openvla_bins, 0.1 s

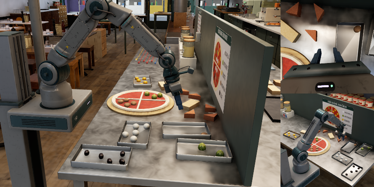R 178 51 1260, 29 89 35, 7 34 -94, 40. Base. Camera 564, 0 -94 -34

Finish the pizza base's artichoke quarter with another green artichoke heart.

133 135 111 129 129 131 93 128 128 128
